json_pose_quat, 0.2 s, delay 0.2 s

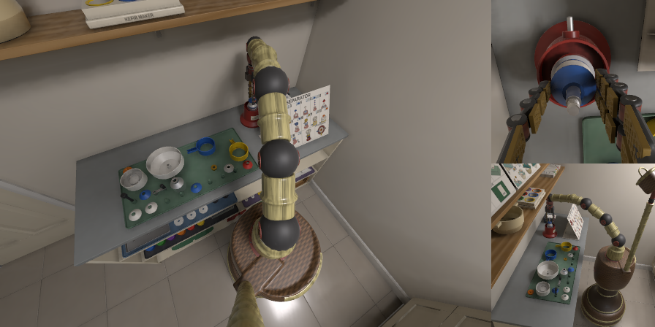R 660 -467 177, -1 0 -100, -97 24 1, 56. Base. Camera 31 140 821, 40 -35 -85, -66 -75 0
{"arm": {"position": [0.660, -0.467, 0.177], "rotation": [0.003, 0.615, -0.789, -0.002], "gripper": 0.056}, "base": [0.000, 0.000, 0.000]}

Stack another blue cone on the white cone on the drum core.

{"arm": {"position": [0.660, -0.467, 0.150], "rotation": [0.002, 0.614, -0.789, 0.001], "gripper": 0.070}}
